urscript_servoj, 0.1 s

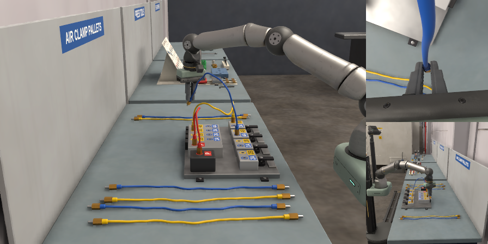R joints 43 60 18 42 -18 75 -148, 614 -442 147, 5 -8 -100, 88 47 1, 11. Torso joints 484. Base. Camera 587 1189 552, 3 -95 -30, -100 -3 -2
servoj([0.7562, 1.0390, 0.3133, 0.7329, -0.3147, 1.3143, -2.5917])
rq_move(230)
set_torso([0.484])
set_base([0.000, 0.000, 0.0000])

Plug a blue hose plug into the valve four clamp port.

servoj([0.7969, 1.0726, 0.3531, 0.6898, -0.1937, 1.5705, -2.5014])
rq_move(255)
set_base([0.000, 0.000, 0.0002])
